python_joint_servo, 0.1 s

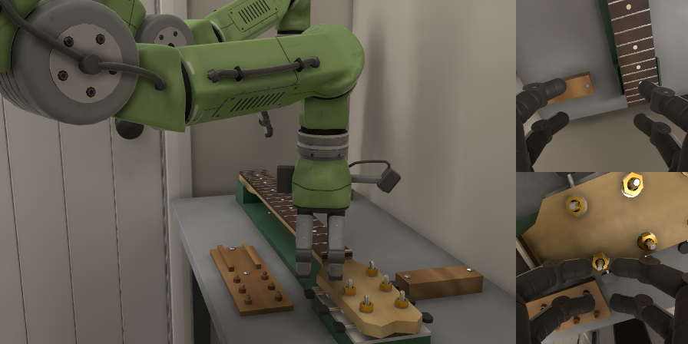R joints -27 -34 74 53 142 114 -82, 391 -38 916, -1 0 -100, -32 -95 0, 14, tips 18 -15 131, 18 15 130, -18 14 131, -18 -14 130. L joints 28 3 45 65 119 149 76, 482 412 1014, 0 0 -100, -97 26 0, 66, tips 19 41 146, 18 -41 146, -18 -41 146, -18 41 146. Torso joints 848. Base. Camera 159 -706 1222, 22 94 -24, 97 -23 0
right.servo_j([-0.473, -0.594, 1.290, 0.927, 2.484, 1.992, -1.431])
right.gripper.move(0.014)
right.move_thumb(0.018, -0.015, 0.131)
right.move_index(0.018, 0.015, 0.130)
right.move_middle(-0.018, 0.014, 0.131)
right.move_ring(-0.018, -0.014, 0.130)
left.servo_j([0.491, 0.057, 0.779, 1.140, 2.079, 2.597, 1.328])
left.gripper.move(0.066)
left.move_thumb(0.019, 0.041, 0.146)
left.move_index(0.018, -0.041, 0.146)
left.move_middle(-0.018, -0.041, 0.146)
left.move_ring(-0.018, 0.041, 0.146)
torso.move(0.848)
base.move(0.000, 0.000, 0.000)

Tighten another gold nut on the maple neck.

right.servo_j([-0.460, -0.630, 1.337, 0.901, 2.492, 1.972, -1.800])
right.move_index(0.018, 0.015, 0.131)
right.move_middle(-0.018, 0.014, 0.130)
left.move_index(0.018, -0.042, 0.146)
left.move_middle(-0.018, -0.042, 0.146)
left.move_ring(-0.018, 0.042, 0.146)
